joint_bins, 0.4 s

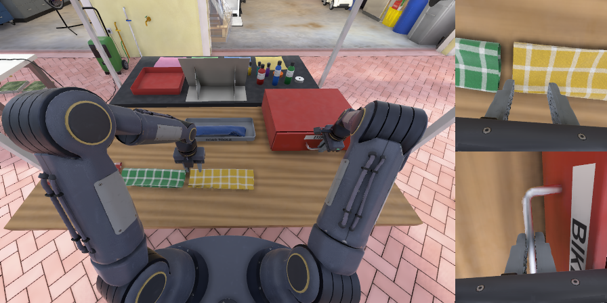R joints 6 43 -33 75 14 47 -128, 559 -449 69, 21 0 -98, 98 1 21, 10. L joints -24 33 -16 108 -16 45 22, 434 142 87, 0 0 -100, 0 -100 0, 42. Torso joints 465. Base. Head 0 52. Camera 49 -1 692, 62 0 -78, 0 -100 0

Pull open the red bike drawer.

128 123 128 136 127 124 126 0 128 128 128 129 128 128 128 97 128 128 128 128 128 128
